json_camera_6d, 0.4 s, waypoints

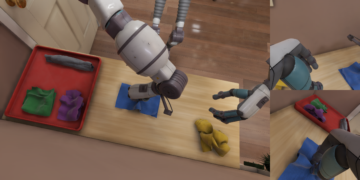R 14 42 746, -3 28 96, -99 -17 2, 0, tips 21 48 153, 29 64 155, 6 60 153. L 329 56 604, -57 5 82, 32 -90 28, 38, tips 22 -29 154, 30 -87 155, 5 -88 155. Base. Camera 765, 3 -29 -96
{"right": {"position": [0.014, 0.042, 0.746], "rotation": [-0.168, 0.944, -0.284, -0.985, -0.171, 0.017], "gripper": 0.000, "thumb": [0.021, 0.048, 0.153], "index": [0.029, 0.064, 0.155], "middle": [0.006, 0.060, 0.153]}, "left": {"position": [0.329, 0.056, 0.604], "rotation": [-0.757, -0.425, -0.497, 0.324, -0.904, 0.280], "gripper": 0.038, "thumb": [0.022, -0.029, 0.154], "index": [0.030, -0.087, 0.155], "middle": [0.005, -0.088, 0.155]}, "base": [0.000, 0.000, 0.000]}

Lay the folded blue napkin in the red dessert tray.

{"right": {"position": [0.002, 0.006, 0.652], "rotation": [-0.185, 0.943, -0.278, -0.982, -0.186, 0.023], "gripper": 0.000, "thumb": [0.026, 0.083, 0.137], "index": [0.029, 0.040, 0.144], "middle": [0.007, 0.052, 0.148]}, "left": {"position": [0.329, 0.056, 0.604], "rotation": [-0.757, -0.424, -0.497, 0.324, -0.904, 0.279], "gripper": 0.037, "thumb": [0.022, -0.029, 0.154], "index": [0.030, -0.087, 0.155], "middle": [0.005, -0.088, 0.155]}, "base": [0.000, 0.000, 0.000]}
